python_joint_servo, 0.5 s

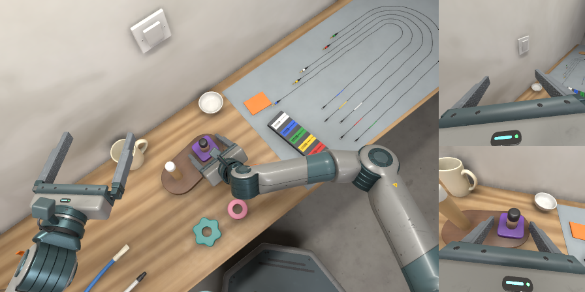R joints 72 -12 -88 101 -151 76 66, 513 349 39, 52 56 -64, 73 -69 0, 98. L joints 81 125 -42 144 83 -48 -136, 387 509 393, 95 9 -29, 10 -100 1, 128. Torso joints 574. Camera 205 177 961, 33 13 -94, 14 -99 -9
right.servo_j([1.263, -0.202, -1.528, 1.757, -2.639, 1.332, 1.153])
right.gripper.move(0.098)
left.servo_j([1.420, 2.181, -0.732, 2.511, 1.452, -0.835, -2.368])
left.gripper.move(0.128)
torso.move(0.574)

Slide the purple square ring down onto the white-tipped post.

right.servo_j([1.264, -0.203, -1.527, 1.754, -2.636, 1.332, 1.152])
right.gripper.move(0.060)
